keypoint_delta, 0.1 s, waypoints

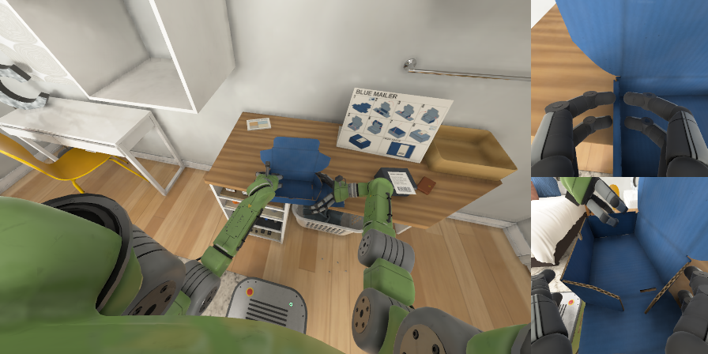R 193 695 422, -88 41 23, 26 3 96, 126, tips 19 -92 135, 18 92 134, -18 92 135, -18 -92 135. L 0 667 487, 13 67 73, 98 0 -17, 9, tips 19 12 130, 18 -13 131, -18 -17 130, -18 15 130. Base. Camera 725, -3 81 59, 100 3 0

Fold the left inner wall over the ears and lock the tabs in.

R499500500502500504500499495t500500500i500500500m500500500r500500500 L500500500493501501506501499t500500500i500508500m500500500r500501500 B499500500
